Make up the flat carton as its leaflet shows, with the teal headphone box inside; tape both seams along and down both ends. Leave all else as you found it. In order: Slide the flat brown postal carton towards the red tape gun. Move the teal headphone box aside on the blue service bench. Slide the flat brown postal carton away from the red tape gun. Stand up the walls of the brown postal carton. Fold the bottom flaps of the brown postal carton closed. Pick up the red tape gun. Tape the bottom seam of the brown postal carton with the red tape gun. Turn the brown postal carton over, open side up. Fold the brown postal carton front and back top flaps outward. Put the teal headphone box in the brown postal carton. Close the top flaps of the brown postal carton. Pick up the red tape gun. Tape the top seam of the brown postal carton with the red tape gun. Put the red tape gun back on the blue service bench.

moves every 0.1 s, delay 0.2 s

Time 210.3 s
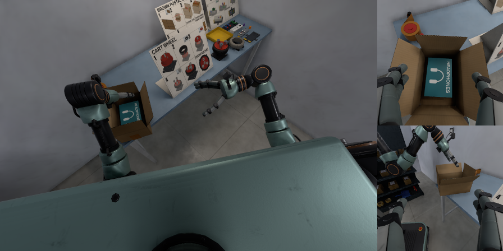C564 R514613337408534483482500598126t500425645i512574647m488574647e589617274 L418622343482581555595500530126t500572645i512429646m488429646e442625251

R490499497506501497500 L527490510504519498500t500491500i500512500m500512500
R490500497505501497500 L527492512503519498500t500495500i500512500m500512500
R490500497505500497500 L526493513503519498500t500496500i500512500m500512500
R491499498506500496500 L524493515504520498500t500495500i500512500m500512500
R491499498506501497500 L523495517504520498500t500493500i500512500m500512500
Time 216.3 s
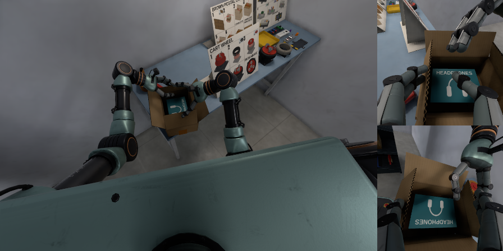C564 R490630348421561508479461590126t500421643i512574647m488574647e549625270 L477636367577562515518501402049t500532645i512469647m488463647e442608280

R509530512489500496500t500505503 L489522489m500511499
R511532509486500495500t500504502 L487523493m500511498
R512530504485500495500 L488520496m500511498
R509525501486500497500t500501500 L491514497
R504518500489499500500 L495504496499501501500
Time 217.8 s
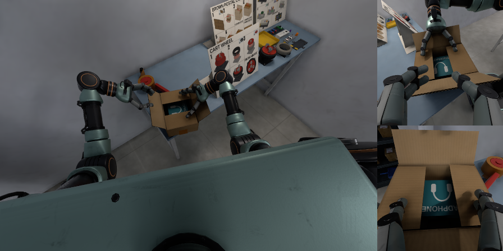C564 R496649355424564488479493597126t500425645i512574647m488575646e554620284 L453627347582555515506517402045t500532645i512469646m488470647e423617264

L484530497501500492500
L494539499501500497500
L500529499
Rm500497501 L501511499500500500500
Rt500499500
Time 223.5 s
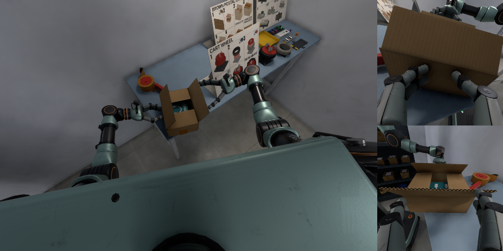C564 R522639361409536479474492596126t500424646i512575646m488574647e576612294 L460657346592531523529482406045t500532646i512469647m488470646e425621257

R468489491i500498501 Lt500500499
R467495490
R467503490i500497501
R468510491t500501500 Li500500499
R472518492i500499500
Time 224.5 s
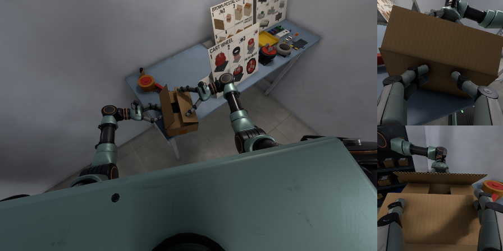C564 R494644354409534478474493596126t500422644i512574647m488575646e558618289 L459657346592531523529482406044t500531645i512469646m488470646e425621257

Rt500505502
R502501500 Lt500502501
R505488501t500505502
R511473502
R521466504m500498501
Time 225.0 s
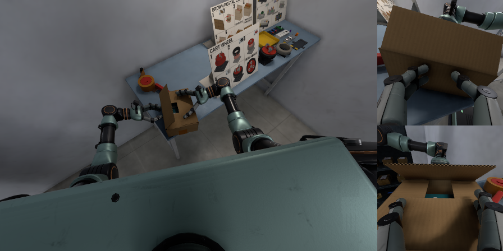C564 R492649354409534477474493596126t500424645i512574647m488575646e557618289 L459657346592531523529482406044t500530645i512469647m488470646e425621258

R527466505m500499500 L501497499t500502500
R523466506m500501500 L491489496
R515466506t500499499 L481482494t500501500
R506478503t500497499 L484486495t500499500
R501491500 L493494497
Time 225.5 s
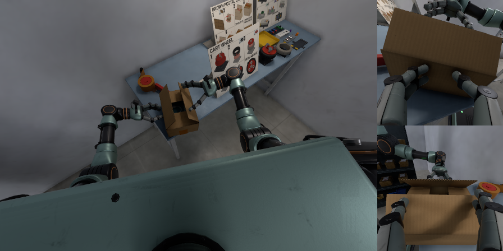C564 R501633356408534478475493596126t500428647i512574647m488573647e564617289 L458656345592531523529482406046t500533646i512469647m488470646e424621256

hold
hold
hold
hold
R501500499
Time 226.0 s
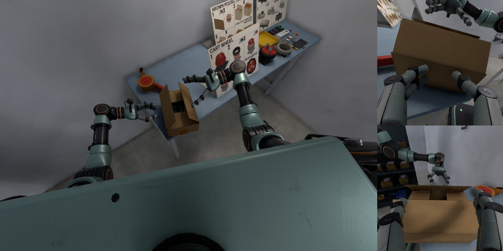C564 R502627357408534478474492596126t500425646i512574647m488574647e566616291 L454652344592531523529482406045t500532646i512469647m488470646e421621255

hold
hold
hold
R503496495t500508500i500492500m500491500 L493499504501504507500t500496499i500502500m500502500
R505493491499501500500t500512500i500488500m500488500 L486499508502507514500t500493498i500505499m500504499
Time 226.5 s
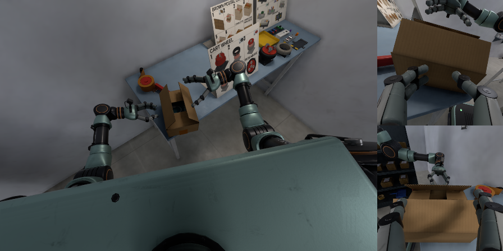C564 R503628357408534478474492596126t500425646i512574647m488574647e566616291 L454652344592531523529482406045t500532646i512469647m488470646e421621255

R506493489t500511499i500489499m500490499 L482498510502508517500t500499500i500501500m500501500
R506493488499501500500t500509499i500490499m500491499 L482499509502509518500
R506492489t500507500i500489500m500490500 L483498509502509518500i500499500
R506492489499501500500t500506500i500488500m500489500 L483498510502509518500t500501500
R506493489499501500500t500505500i500488500m500489500 L484499509502509518500
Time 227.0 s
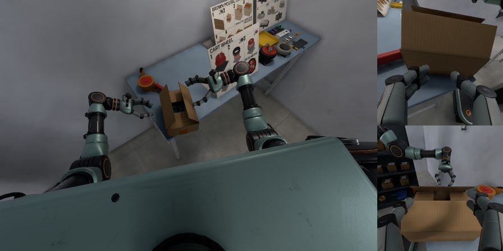C564 R505625353408534479476494597102t500440645i512559646m488559647e569618287 L446653348584553513520492402041t500530646i512471647m488472646e419616263

R506493489499501500500t500506500i500488500m500489500 L483499509502509518500
R506492490499501500500t500507500i500489500m500489500 L483499509502508518500
R506492490t500508500i500495500m500490500 L484498509503508517500
R506492489499500500500t500509500i500496500m500495500 L484498509503509517500
R506493488499501500500t500509500m500497500 L483499509502509518500
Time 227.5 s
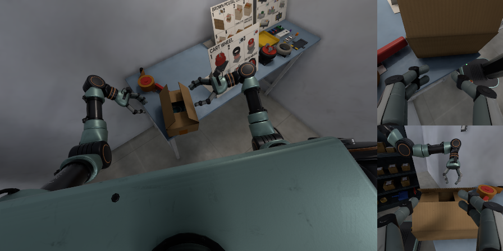C564 R508621348408534481478495597076t500449646i512541647m488543647e574619283 L437653354564577504506500400042t500530646i512471646m488471646e420610274

R506493489499501500500t500498500i500499500 L484499509502509518500
R506493489499501500500t500505499i500492499m500492499 L484499509502509518500
R506492490499501500500t500503500i500499500m500499500 L484499509502508518500
R506492489499501500500 L485500508502508518500
R506492489499501500500t500503500m500503500 L484500508503509518500
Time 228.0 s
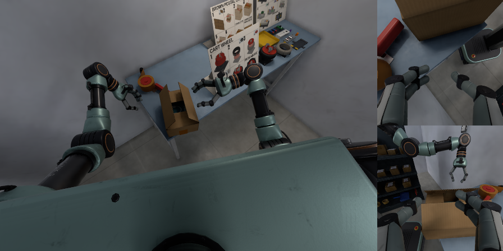C564 R511618343408534482480497598062t500457645i512536646m488536647e580619279 L427654359538593498489503401042t500530646i512471646m488471646e423605282

R505493489499501500500 L484500508503509517500
R505493489 L483499509502509518500
R505493490499500500500 L485500508502508517500
R504495494 L491500504502505510500
L497499501501502504500
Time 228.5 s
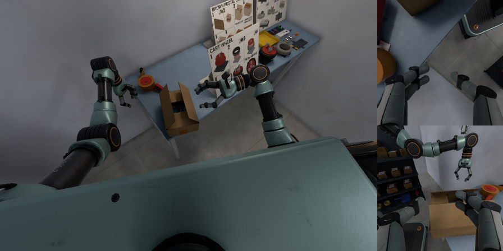C564 R514614338408534483481499598060t500461645i512538647m488538647e587618274 L418654364506600499472501404042t500530646i512471646m488471646e429601286

L499499499
hold
hold
hold
hold
L500499498
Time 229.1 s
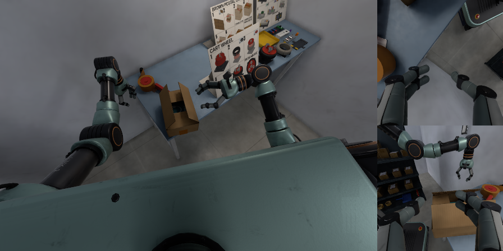C564 R515614337408534482481500598060t500461645i512538647m488538647e589617274 L416655365500600500469500405042t500530646i512471646m488471646e430601287

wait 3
B502502496
B508506483
B517512466
B525517449
B530520438
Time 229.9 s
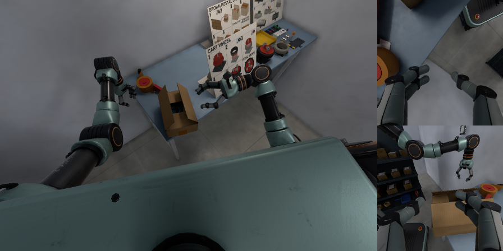C564 R514613337408534482481499598060t500461645i512538647m488538647e588618275 L416654365500600500469500405042t500530646i512471646m488471646e430602286

R497500501 B532521435
B533521435
B529519441
B522515454
B514510471
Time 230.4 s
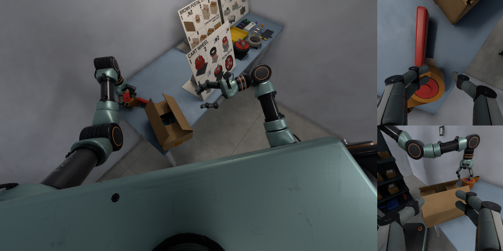C564 R515614337408534482481500598060t500461645i512538647m488538647e589617274 L416655365500600500469500405042t500530646i512471646m488471646e431601283

B505503489
hold
hold
hold
hold
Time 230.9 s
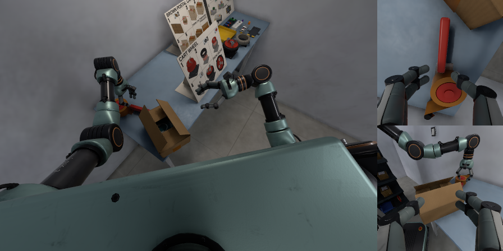C564 R515614336408534482481500598060t500461645i512538647m488538647e589617273 L416655365500600500469500405042t500530646i512471646m488471646e431602286

hold
hold
hold
hold
hold
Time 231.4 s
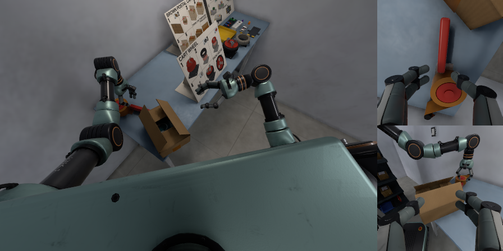C564 R515614337408534482481500598060t500461645i512538647m488538647e589617273 L416655365500600500469500405042t500530646i512471646m488471646e431601286

L500516497
L500531496
L500534496
L500526498
L500517499
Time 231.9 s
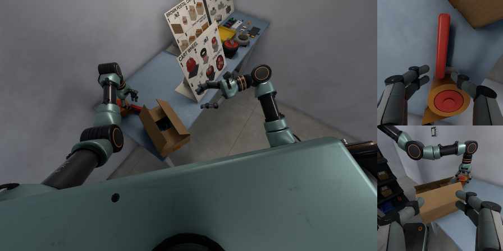C564 R514614337408534482481500598060t500461645i512538647m488538647e589617274 L416663364500600500469500405042t500530646i512471646m488471646e430602286

L500509499
hold
L500500498
hold
hold
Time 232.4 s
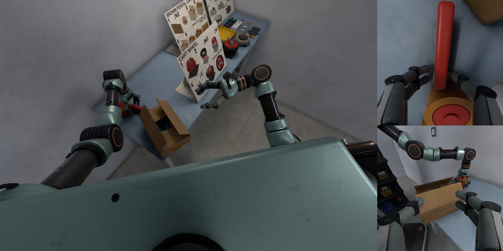C564 R514614337408534482481500598060t500461645i512538647m488538647e589617274 L416670364500600500469500405042t500530646i512471646m488471646e430602286

R497500500 Lt500496500i500504500m500504500
R493501502501500501500 Lt500488500i500512500m500512500
R491501503 L499499499t500488500
R491501503500501501500 Lt500494500i500504500m500504500
R492501502500501501500 Lt500492497i500506498m500506498
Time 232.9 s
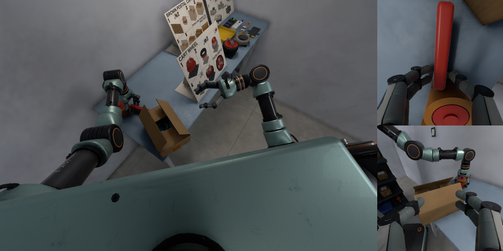C564 R513614338407533482481499598060t500461645i512538647m488538647e587618274 L416670364500600500469500405028t500523646i512478647m488478647e430602286

R492501502501501501500 Lt500484494i500512496m500513496
R493501503501501501500 Lt500476489i500519493m500519493
R492501503501500502500 Lt500475488i500520492m500520492
R492501503 Lt500476488
R492501503501501501500 L501497500500500499500t500477489i500518493m500518493
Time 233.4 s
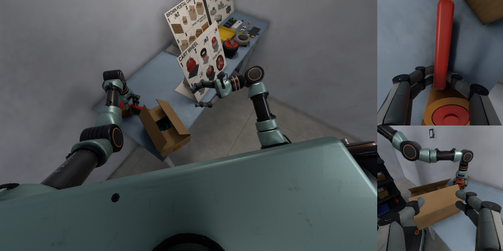C564 R509615340406532484482498598060t500461645i512538647m488538647e582620275 L416670364500600500469500405016t500517645i512483646m488483646e430602286

R492501502 L502490505503496493500t500478489i500517493
R493502502501501501500 L503483510505492488500t500479490i500516494m500517494
R492501502 L502479512506490486500
R492501503501500501500 L502477512506490485500t500480490m500516494
R492501503501500501500 L500477512506490484500
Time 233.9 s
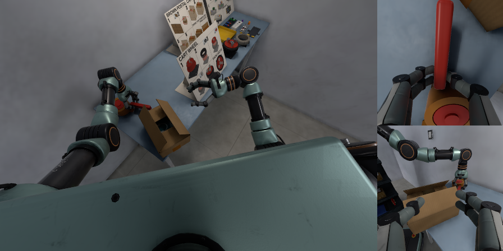C564 R504616342406530485483496599060t500461645i512538647m488538647e577621276 L418666367511599505477507403016t500517645i512483646m488483646e428601286

R493501502500501502500 L498478511506489484500t500480491i500515495
R493501502 L497478510506489485500
R493501502501501501500 L496478510506490485500
R492500503 L494478510506490485500
R492501503501500501500 L492479509506490485500t500480491i500514495m500514495
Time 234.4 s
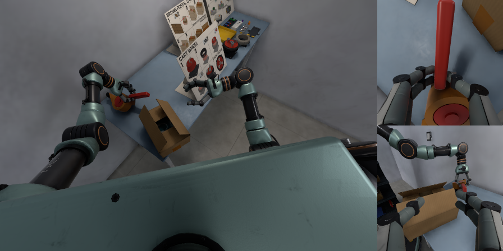C564 R500617344405528486484495599060t500461645i512538647m488538647e572622276 L418656374535591520500521402016t500517645i512484646m488484646e420599286

R492501502501500502500 L491480508506490485500t500481491i500513495
R493501502 L490480507507489485500
R493501502501501501500 L489481505507489485500
R493501502 L488482504506490485500
R493501503500501501500 L486483504506490485500
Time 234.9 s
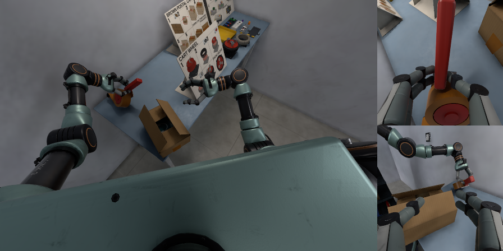C564 R496618346404526487485493599060t500461645i512538647m488538647e567622277 L414645380553575539526529408016t500517645i512484646m488484646e411598283

R493501503 L485484504506490485500
R493501503501500501500 L485482502506490485500
R493501503501500502500 L484479502506489485500
R493501502501501502500 L482478500506489485500
R493501502 L482478499506490485500t500482492i500512496m500513495
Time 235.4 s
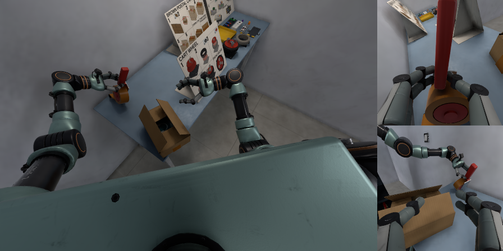C564 R492619348404524488486492599060t500461645i512538647m488538647e563622278 L406637383563554557550527418016t500517645i512484645m488484646e404598278

R494501502501501501500 L481479498507490485500
R494501503 L481481498507489486500
R493501503501500501500 L480483496506489486500
R493501503501500501500 L482484493506491487500
R493501502501501501500 L497488479509497494500
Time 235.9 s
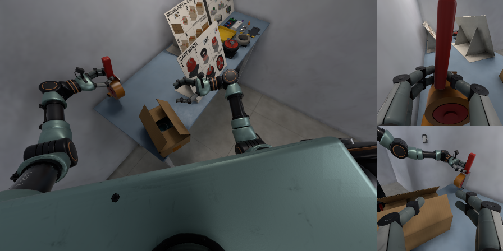C564 R488621350403522489487491599060t500461645i512538647m488538647e559622279 L395627384561529574572519433016t500517645i512484646m488484646e399600272

R494501502500501502500 L513492463511503503500
R494501502 L524494452513507508500i500511496
R494500502501501501500 L526495451513507509500
R493501503501501501500 L526499453513507509500
R493501503501500501500 L526502455513508510500
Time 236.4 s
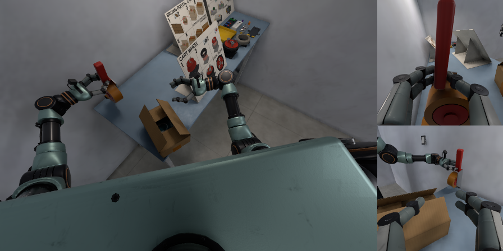C564 R484622352402520490488490599060t500461645i512538647m488538647e556622280 L398622368562514577571530436016t500517645i512484646m488483646e395608253

R494501503501500501500 L526505455513508510500
R494501503501501501500 L526508454513508510500
R494501503501501502500 L526510454513508510500
R493501502 L525512454513508510500
R493501503 L524514455513507511500
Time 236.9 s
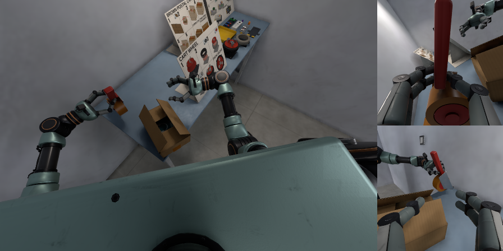C564 R480623355402518491489488599060t500461645i512538647m488538647e552621281 L411625344570509571556556438016t500517645i512484646m488484646e392611228

R493501503501501501500 L523514455512507511500
R494501503 L523514455512508511500
R494501502501501501500 L523514454512508512500
R494501503 L524514456512508512500
R493501503500500502500 L527515456511508511500
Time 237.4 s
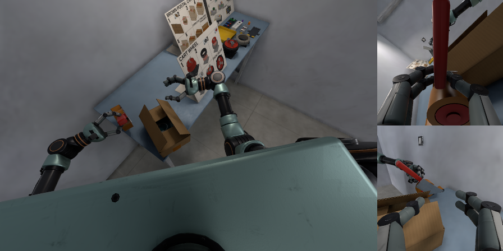C564 R476624357402516492490487599060t500461645i512538647m488538647e549620283 L423633321577509564535577447016t500517645i512483646m488484646e391607209

R493501503 L529515458510507511500
R494501503501501501500 L530515460510507511500
R494501503501501501500 L532514461509507510500
R493501503501501502500 L534515461509507510500
R493501503 L535516462509507510500
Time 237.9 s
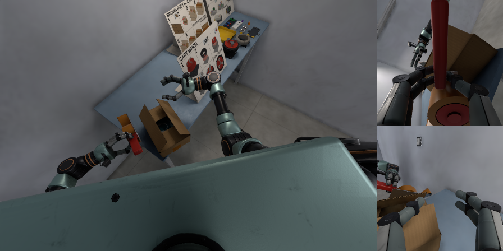C564 R471625359401514493491486599060t500461645i512538647m488538647e546619285 L437642299582513556513591460016t500517645i512483646m488484646e393602195

R494501503 L533515466508506509500
L523509478505504506500
R500499500
L501499499
hold
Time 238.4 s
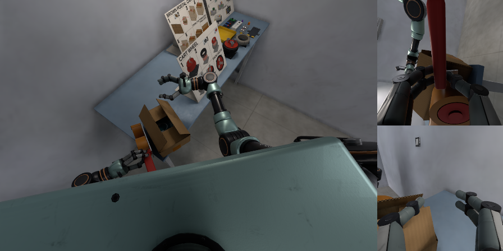C564 R468626361401513494492485599060t500461645i512538647m488538647e543618287 L451650283585518550497595470016t500517645i512483646m488485646e403603184

hold
L501498499
L502498499
R502498499 L503498499
R502498499
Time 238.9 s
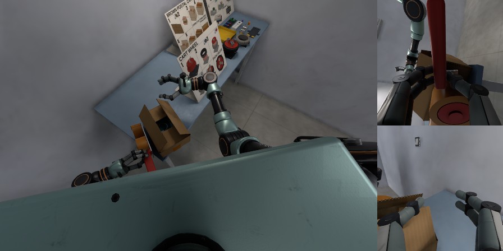C564 R468626361401513494492485599060t500461645i512538647m488538647e544618287 L451650283585518550497595470016t500517645i512483646m488485646e403603183

hold
hold
hold
B499496507
B497487520
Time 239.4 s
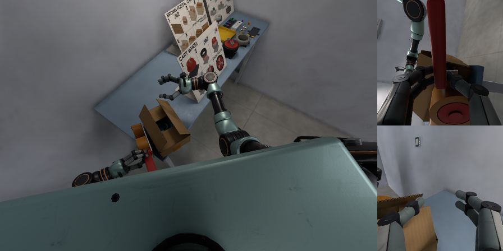C564 R468625361401513494492485599060t500461645i512538647m488538647e544618287 L452650283585518550497595470016t500517645i512483646m488485646e403603183

R502499499501500501500 B494477535
L504497499502500501500 B492467548
R505498498 B490460560
B489454569
B489452573
